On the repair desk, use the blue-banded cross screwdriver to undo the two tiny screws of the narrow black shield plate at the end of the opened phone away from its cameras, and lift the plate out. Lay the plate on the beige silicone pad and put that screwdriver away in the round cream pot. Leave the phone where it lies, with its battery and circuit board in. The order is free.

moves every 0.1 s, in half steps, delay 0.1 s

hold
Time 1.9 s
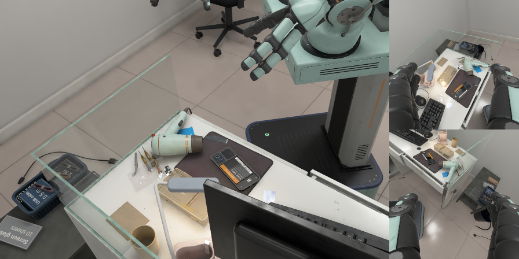C545 R466647547481568429402483510152t500408677i515590678m485590678e535536625 L514618425419559497507513599152t500592677i515409678m485409678e654560452

hold
hold
hold
hold
hold
hold
R500500500
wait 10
R501500498 L496500500498502499500
R510504491502500501500t500504500i500497500m500497500 L476506501490512498500t500496500i500504500m500504500
R518508483506498502500t500507500i500493500m500493500 L454512503480522496500t500493500i500508500m500508500
R522508479506498500500t500510500i500490500m500490500 L443516503474528494500t500490500i500510500m500510500
R522510479506498500500t500510500i500490500m500490500 L442516505473530493500t500490500i500510500m500510500
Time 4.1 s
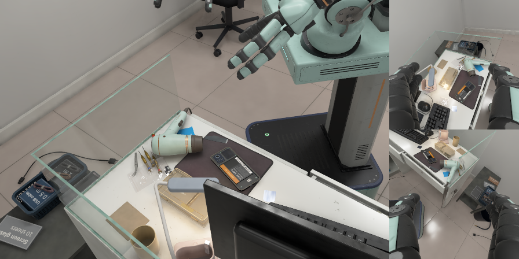C545 R469648544481570431402482509145t500415677i515583679m485583679e535535623 L506620425421561501520525595145t500585677i515417678m485417678e645556443

R521510480506498500500t500509500i500490500m500490500 L444516505473530493500t500491500i500510500m500510500
R522510479508498501500t500507500i500490500m500490500 L442516505474528494500t500493500i500510500m500510500
R522508479t500506499i500490499m500490499 L442516505474528494500t500494500i500511500m500511500
R522508479506498502500t500506499i500490499m500490499 L442516505474528494500t500494500i500511500m500511500
R523510479507498503500t500506500i500489500m500489500 L444514505473528493500t500493500i500511500m500511500
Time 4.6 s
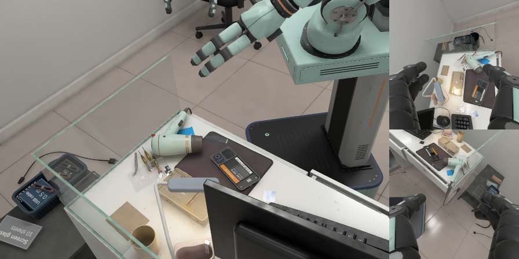C545 R475651539481573435402480506117t500428677i515567678m485567678e536534621 L491625427426567507546543577116t500573677i515434678m485434678e626550431

R522510479508498501500t500507500i500489500m500489500 L442514505472528495500t500493500i500511500m500511500
R523510479506498500500t500508500i500489500m500489500 L443516503474530496500t500492500i500511500m500511500
R523510481506498500500t500509500i500489500m500489500 L442516505474530494500t500492500i500511500m500511500
R522508479506498500500t500509500i500489499m500489499 L442514505474528494500t500491499i500512497m500512497e421486481
R522508479506498502500t500509500i500488493m500488493 L444514505474528494500t500491499i500512492m500512492
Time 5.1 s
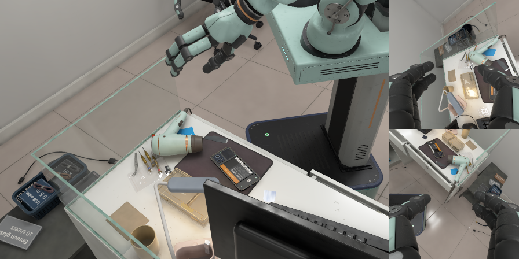C545 R480653534481577439402479504092t500438677i515552678m485552678e536534618 L477629428431572509565555553091t500562677i515448678m485448678e609546425

R520508482506498502500t500509500i500488488m500488488 L451514504476524495500t500491500i500505498m500505498
R517508485t500509500i500489485m500489485 L457512504480520496500t500491500i500504495m500504495
R514506486504500500500t500509497i500490489m500490489 L462510504482520497500t500490496i500502496m500502496
R513506488504500500500t500510492i500490494m500490494 L464508503484518498500t500489491
R512506487504498501500t500511487i500490498m500490498 L467508502484516496500t500496500i500503497m500503497
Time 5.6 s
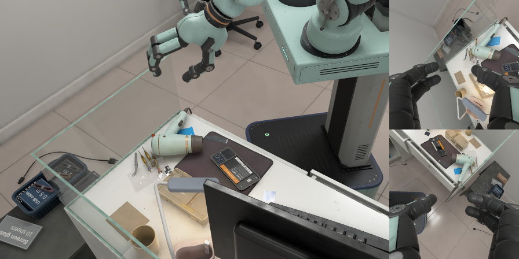C545 R485655529481579442402478502059t500452675i515533662m485533662e535533615 L465632429436577509576560526065t500547674i515460670m485460670e592543424

R512506487504498501500t500510485i500490499m500490499 L469508503484514496500t500492502i500506498m500506498
R511506489504498501500t500510489i500490499m500490499 L468506504486516497500t500498497i500499500m500499500
R512504487504498500500t500509495i500494500m500494500 L471506501486516498500t500495496i500501500m500501500
R512506487504500500500t500507499i500495500m500495500 L471508501486514497500t500493495i500503500m500503500e466510488
R509506489504500501500t500506500i500495500m500495500 L471508503486514497500t500502497i500498500m500498500e467516480
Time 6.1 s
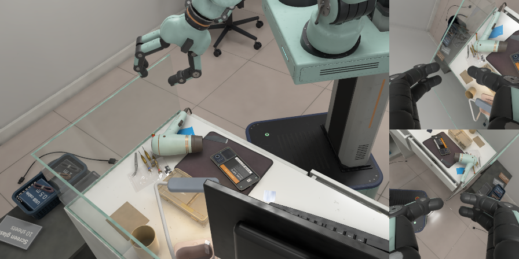C545 R488657526481581445403477499028t500470659i515520660m485520660e535532610 L456635430441580507580559505053t500538670i515463668m485463668e579543423

R511508489504500501500t500505500 L465510505486516497500t500504498e464524471
R513506484504498501500t500506500 L462512504482520497500i500496501m500496501e458530466
R515508480504498500500t500506500 L455512504478522495500e451540461
R515510478506498500500t500506500 L451516504476524495500e444544462
R515512478506498500500t500505500 L451522504474528494500
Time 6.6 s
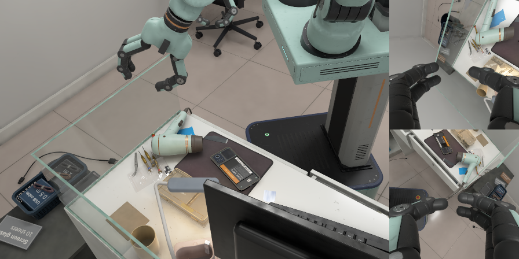C545 R491659522481583448403477498016t500477659i515516660m485516660e534532607 L447637431444583505581556483059t500542668i515460669m485460669e570549415

R516512476506498502500t500501500i500499500m500499500 L458526502474530494500
R516514476506498502500t500502498i500498499m500498499 L464528503476530495500
R516514476506498500500t500500499i500501500m500501500 L472528500480532496500
R514514476t500502500i500501500m500501500 L480528496483534495500
R515514474504498500500 L484530496485536494500
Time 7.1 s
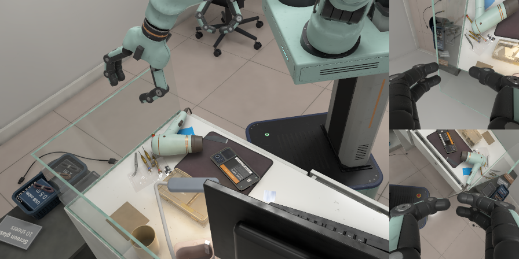C545 R495662516481586452403476495012t500481658i515515660m485515660e534531597 L437645431450586503574545451060t500542668i515460669m485460669e556559410

R512514477506498500500 L486534498485536494500
R512514475506498500500 L491536496485536494500
R513514473506498500500 L494538493487536495500
R512514475506498502500 L493538495487538495500
R510514474506498502500 L495540496485538494500
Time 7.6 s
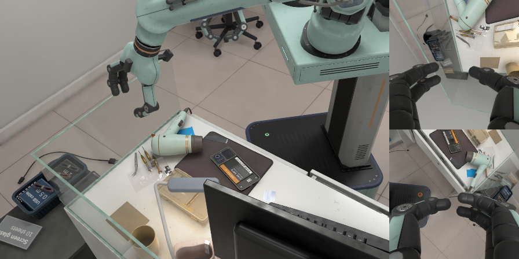C545 R498667509482588456403476492011t500482658i515516660m485516660e534532583 L434655430457590508552532421060t500542668i515460669m485460669e548570404

R512516475504498500500 L496540494485536494500
R512514475504498500500 L495538496485536494500
R512514477506498500500 L493538495485536494500e475540488
R512514475 L495540496485536494500e476544486
R513514473506498502500 L496540494487536495500
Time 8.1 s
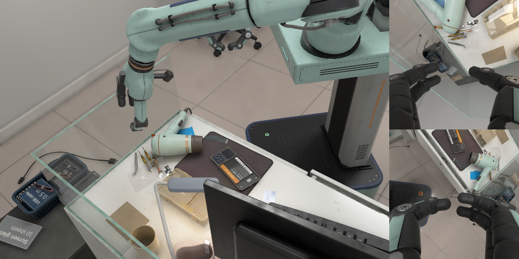C545 R501670503483590460403476489011t500482658i515516660m485516660e537532573 L433665429464593509527519406060t500542668i515460669m485460669e543577402

R510514474506498502500 L493540497487536495500e477538493
R512514475506498500500 L493538495485536494500e474542494
R512516475 L495540496485536494500e473536498
R510514474504498500500 L494538498485536494500e474530500
R510514476506498502500 L494538500485536494500e475538498
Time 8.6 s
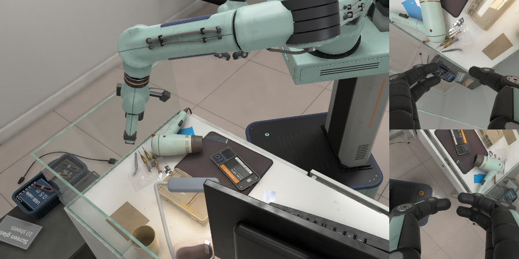C545 R504674496483592464404477487011t500482658i515516660m485516660e542534560 L432676427472596508495506400060t500542668i515460669m485460669e536588400

R512514475506498502500 L494538498485536494500e473534502
R512514475506498500500 L494542498485534494500e475536503
R512514477 L488556504488526497500e472554500
R512514475504498501500 L484576508493516497500e472564500
R512516475506498502500 L480596513e470582501
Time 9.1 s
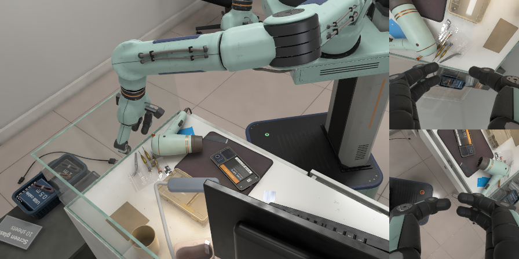C545 R507678490483593468404477484011t500482658i515516660m485516660e550538548 L430688427478597504467496406060t500542668i515460669m485460669e529599400

R510514474506498500500 L478596517e471584503
R509508484 L486564514499500502500e481556503
R502502494 Le496518500
L499500504
hold
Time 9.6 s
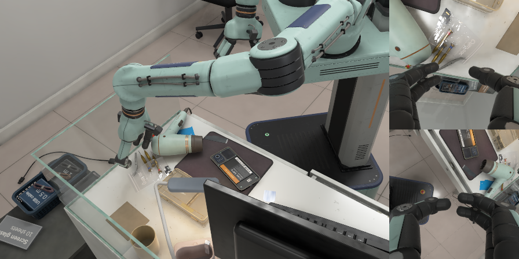C545 R509680486483594471404477482011t500482658i515516660m485516660e556541539 L426704430478598503465495407060t500542668i515460669m485460669e523614400

hold
L514452493
L529404486
L543380485499500504500
L553388491495498507500
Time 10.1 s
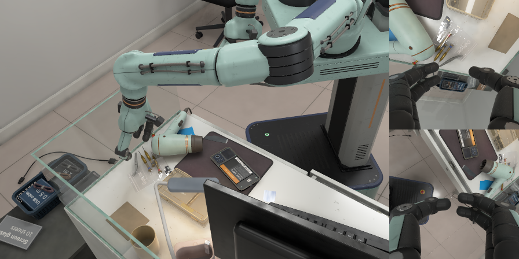C545 R509681486483594471404477482011t500482658i515516660m485516660e556541540 L432689428477597503465494407060t500542668i515460669m485460669e530603398

L565396498489496511500
L576402505486496514500
L581404509482496517500
L581406509482496517500e595412506
L581408509482496517500
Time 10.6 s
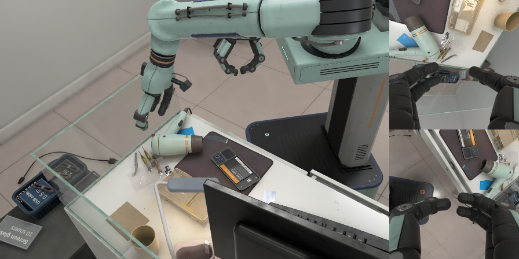C545 R509681485483594471404477482011t500482658i515516660m485516660e556541539 L448665428465593490470479407060t500542668i515460669m485460669e548584396

L576414509485496516500
L549446507490498509500
L518480503
L499500497500500500500
hold
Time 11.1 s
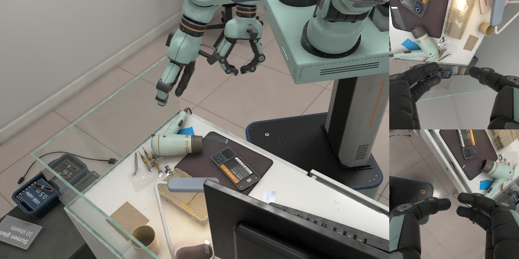C545 R509681485483594471404477482011t500482658i515516660m485516660e556541540 L460651429457588481474468409060t500542668i515460669m485460669e566568400

hold
hold
L500498500
L501496498
L501492496500498500500
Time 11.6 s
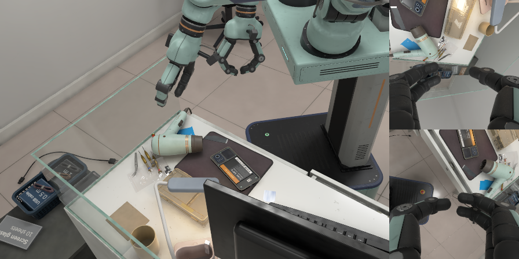C545 R509681485483594471404477482011t500482658i515516660m485516660e556541540 L461651429457588481474468409060t500542668i515460669m485460669e566568400

L501490492
L502488490499498502500
L503486488
L504484489499498504500
L503480486
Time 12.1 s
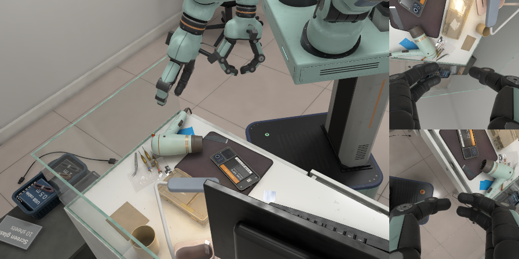C545 R509681485483594471404477482011t500482658i515516660m485516660e556541540 L461647427456588480476467409060t500542668i515460669m485460669e568567400

L504478484499496504500e520484508
L505474483e523480512
L507472481499496504500e524480514
L506470481499496504500e525480512
L506468481499496504500e524478514
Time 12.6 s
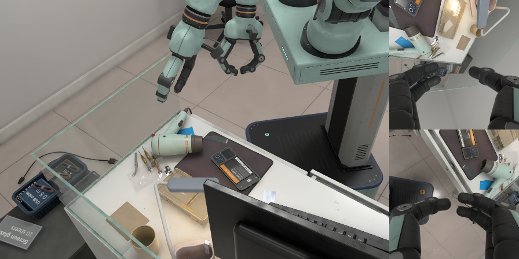C545 R509681486483594471404477482011t500482658i515516660m485516660e556541540 L463641422454586478480466408060t500542668i515460669m485460669e574563403

L507468481499496504500e526476517
L507466481496496505500e527476519
L507464481496498505500e526476521
L507464481497498503500e524474525
L509464484497496503500e524472527
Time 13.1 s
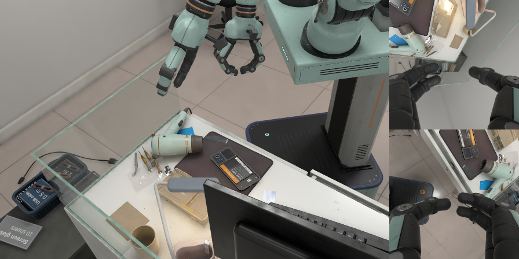C545 R509681486483594471404477482011t500482658i515516660m485516660e556541540 L464632417451584475484463409060t500542668i515460669m485460669e580557407

L508464486496496505500e521472528
L507464488494498504500e520470530
L505464487495498502500e517468533
L504464489495498502500e516470536
L503466493495498502500e513470538
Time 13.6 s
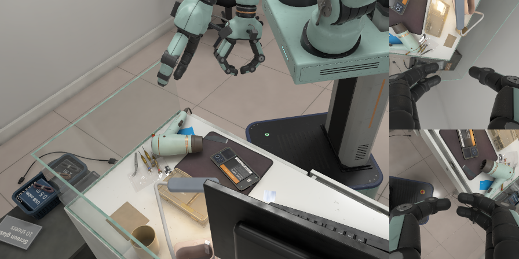C545 R509681485483594471404477482011t500482658i515516660m485516660e556541539 L466622413449581470487459410060t500542668i515460669m485460669e586549415

L504470495495498502500e510470539
L501470498495498502500e506470539
L498474499496500500500e501470539
L495476502494500500500e498472542
L495480502494500500500e494472541
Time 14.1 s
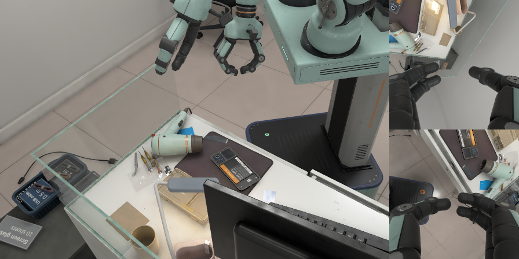C545 R509681485483594471404477482011t500482658i515516660m485516660e556541539 L466615412448579466488455412060t500542668i515460669m485460669e588542424

L493484506494500500500e492474540
L493488508496502499500e488476540
L490494509497502497500e484478539
L487498510497502497500e479480537
L485502511497502497500e475482535
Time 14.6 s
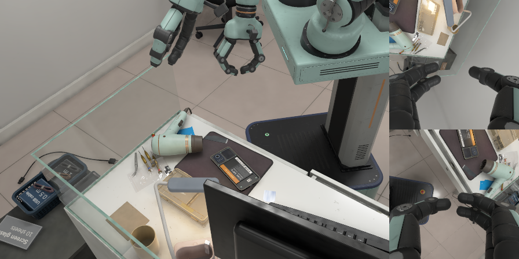C545 R509681486483594471404477482011t500482658i515516660m485516660e556541540 L464612414449578464487451414060t500542668i515460669m485460669e586535435

L483506510497502497500e473484534
L482512512498502495500e470486531
L482516512498504495500e467488528
L480520513500504496500
L480524511501504496500
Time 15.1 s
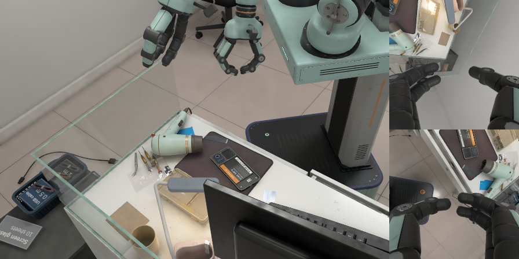C545 R509680486483594471404477482011t500482658i515516660m485516660e556541540 L459615417452580463482450415060t500542668i515460669m485460669e576530445

L480528513502504494500
L482532512502502494500
L482536512502502494500e461500512
L482538512502504494500e462504504
L480544511505504493500e458506502
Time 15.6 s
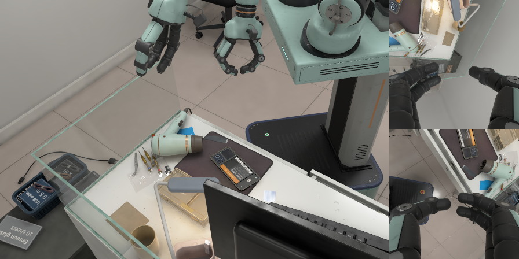C545 R509680486483594471404477482011t500482658i515516660m485516660e556541540 L454623420455583466478453415060t500542668i515460669m485460669e567530449

L480548513507504494500e455508504
L482546512507502494500e461508501
L485544509506502496500e463510500
L488544508506502496500e465510497
L487542510506502496500e467510495
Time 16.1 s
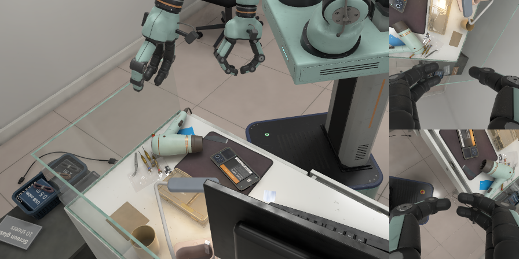C545 R509681486483594471404477482011t500482658i515516660m485516660e556541540 L450635423459586471474458413060t500542668i515460669m485460669e558532450

L489542511509502495500e468512494
L490542509508502497500e469514492
L491540505508502497500e471514491
L493540506508500497500e473514491
L493536508508500497500e476514490
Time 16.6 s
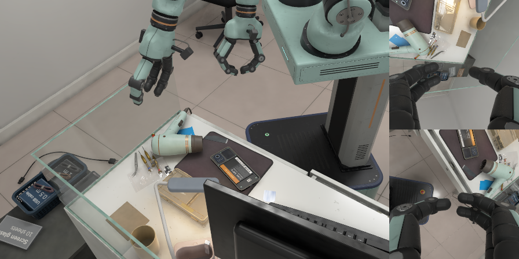C545 R509681485483594471404477482011t500482658i515516660m485516660e556541540 L448646425462590477471465411060t500542668i515460669m485460669e549535448

L494534509505500498500e477512488
L495532507505500498500
L496530505507500499500
L496528505507500499500
L497524503
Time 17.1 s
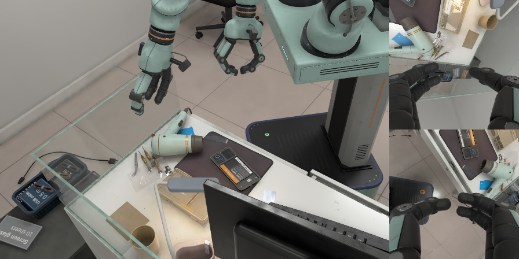C545 R509681485483594471404477482011t500482658i515516660m485516660e556541540 L446655427464592482471471409060t500542668i515460669m485460669e543538446

L497520503504500500500
L497516503504500500500
L499514502504500500500
L499512502
L499508502503500499500
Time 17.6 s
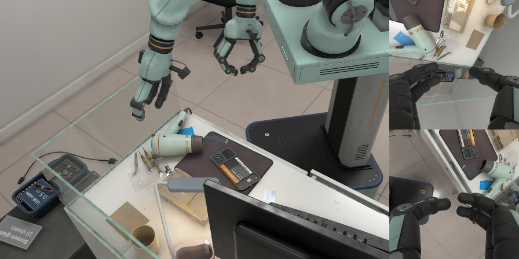C545 R509681485483594471404477482011t500482658i515516660m485516660e556541540 L446660428465592485471474408060t500542668i515460669m485460669e540540444

L499504502
L499502502
hold
hold
L498506499
L480536496506502496500
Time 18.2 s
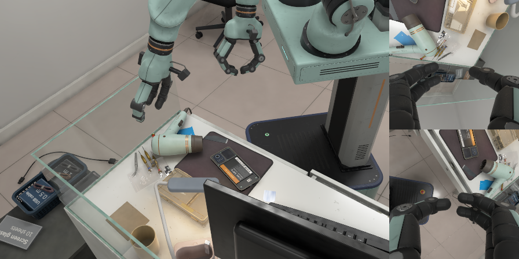C545 R509681486483594471404477482011t500482658i515516660m485516660e556541540 L445661428465593486471475408060t500542668i515460669m485460669e539541444

L458568496513504490500
L446586495516504487500
L446588495516504487500
L453586498515504489500
L457586500515504491500
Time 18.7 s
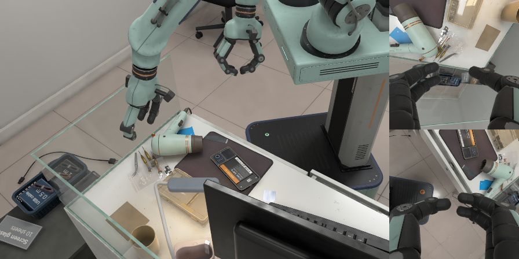C545 R509681485483594471404477482011t500482658i515516660m485516660e556541540 L436677427474596496467487407060t500542668i515460669m485460669e524555437

L464586505509502495500
L471582508
L478578513
L484574513
L490548509
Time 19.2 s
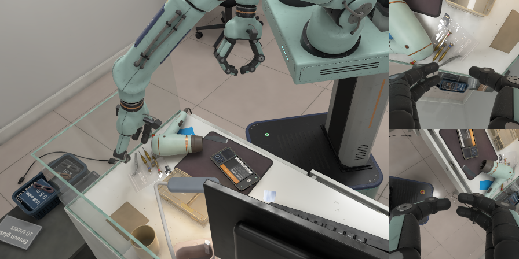C545 R509680486483594471404477482011t500482658i515516660m485516660e556541540 L427699429479598503465496407060t500542668i515460669m485460669e509574432

L496516505
hold
hold
hold
L496520505
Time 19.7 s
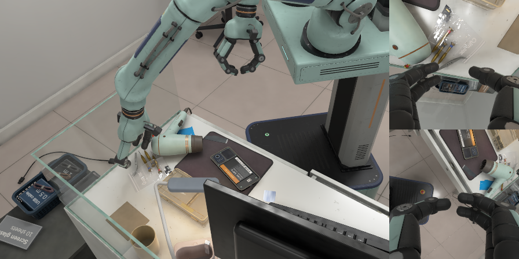C545 R509681485483594471404477482011t500482658i515516660m485516660e556541540 L426705430478598503465495407060t500542668i515460669m485460669e506578433

L493540508
L493544508
L495532502
L498522499500500500500
L497516497
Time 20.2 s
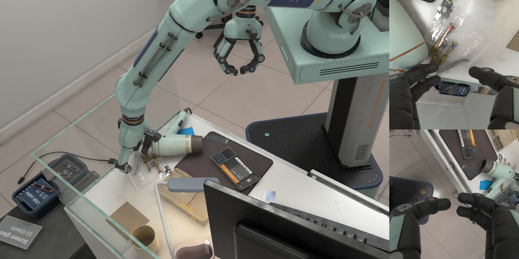C545 R509681486483594471404477482011t500482658i515516660m485516660e556541540 L424713432478598503465495407060t500542668i515460669m485460669e503583433

L494512498
L493508497
L491502494
L489502491
L489502491
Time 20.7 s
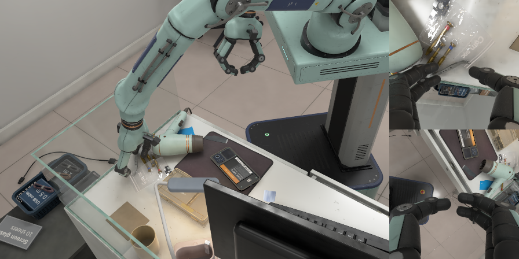C545 R509681486483594471404477482011t500482658i515516660m485516660e556541540 L422716430478598503465495407060t500542668i515459669m485460669e502587433

L489502489
L489502489
L489502489
L492502493
hold
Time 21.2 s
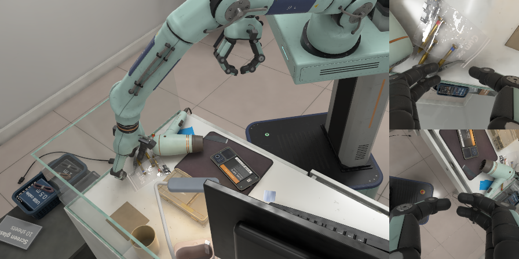C545 R509681486483594471404477482011t500482658i515516660m485516660e556541540 L420716428479598504465496407060t500542668i515459669m485460669e501589432

hold
hold
hold
L500500500
L505494504
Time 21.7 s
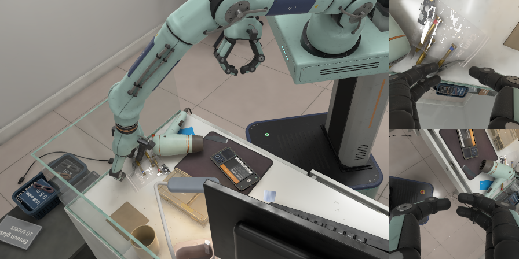C545 R509681486483594471404477482011t500482658i515516660m485516660e556541540 L419716428478598504465496407060t500542668i515459669m485460669e501590432

L510490508
L508492507
L503496503
hold
L500500500
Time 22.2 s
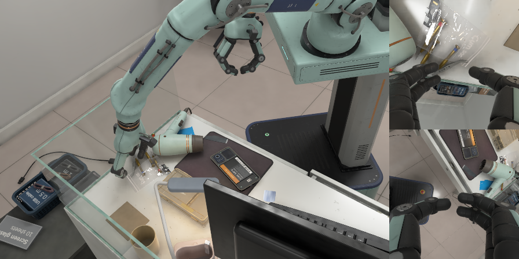C545 R509681486483594471404477482011t500482658i515516660m485516660e556541540 L421714429478598503465495407060t500542668i515459669m485460669e502587432

hold
L498502499
L493508497
L490510494
L489506491
L489500489
